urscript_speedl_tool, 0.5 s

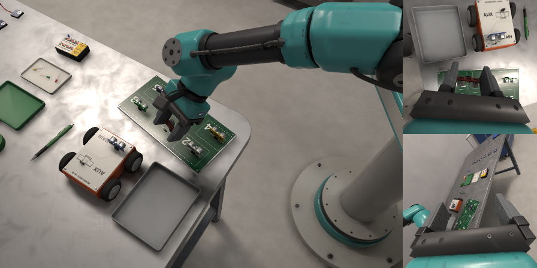R 108 503 789, -97 20 -12, 2 56 83, 94. L -75 660 409, -51 79 -35, -61 -3 79, 44. Camera 783, 0 86 51, 100 0 0

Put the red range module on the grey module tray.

speedl(in_tool([0.000, 0.000, 0.000, 0.00, 0.00, 0.00]), a=5) # right
rq_move(0) # right
speedl(in_tool([0.130, -0.122, 0.128, -0.27, 0.44, 0.31]), a=5) # left
rq_move(162) # left
